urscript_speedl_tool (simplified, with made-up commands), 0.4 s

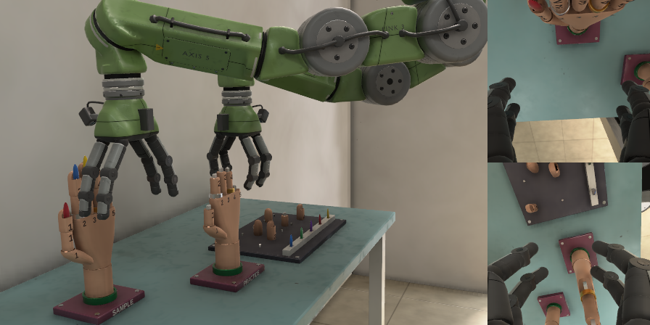R -16 208 1051, 0 100 0, 76 0 -64, 66, tips 18 -45 147, 18 37 147, -18 37 147, -18 -36 147. L -175 178 782, 1 100 0, 54 0 84, 126, tips 18 74 147, 18 -74 147, -18 -74 147, -18 74 147. Base. Camera 1185, -1 16 99, 100 3 0

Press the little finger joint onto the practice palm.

right: speedl(in_tool([0.142, -0.046, 0.066, -0.01, -0.01, 0.25]), a=5)
right: rq_move(181)
right: set_thumb([0.000, 0.036, 0.000])
right: set_index([0.000, -0.018, 0.000])
right: set_middle([0.000, -0.018, 0.000])
right: set_ring([0.000, 0.019, 0.000])
left: speedl(in_tool([0.000, 0.000, 0.000, 0.00, 0.00, 0.00]), a=5)
left: rq_move(0)
left: set_thumb([0.000, 0.000, 0.000])
left: set_index([0.000, 0.000, 0.000])
left: set_middle([0.000, 0.000, 0.000])
left: set_ring([0.000, 0.000, 0.000])
set_base([0.000, 0.000, 0.000])
